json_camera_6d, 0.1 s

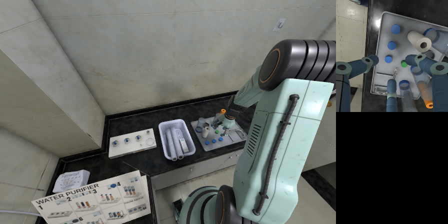R 353 122 753, 1 66 75, 3 -75 66, 52, tips 0 -34 147, 30 17 147, -29 17 147. Base. Head -16 48. Camera 827, 0 -67 -74
{"arm": {"position": [0.353, 0.122, 0.753], "rotation": [-0.999, -0.019, 0.026, 0.031, -0.754, 0.656], "gripper": 0.052, "thumb": [0.000, -0.034, 0.147], "index": [0.030, 0.017, 0.147], "middle": [-0.029, 0.017, 0.147]}, "base": [0.000, 0.000, 0.000], "head": [-0.274, 0.832]}

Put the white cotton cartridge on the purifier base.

{"arm": {"position": [0.332, 0.109, 0.777], "rotation": [-0.944, 0.254, -0.209, -0.329, -0.718, 0.613], "gripper": 0.052, "thumb": [0.000, -0.034, 0.147], "index": [0.029, 0.017, 0.147], "middle": [-0.030, 0.017, 0.147]}, "base": [0.000, 0.000, 0.000], "head": [-0.275, 0.832]}
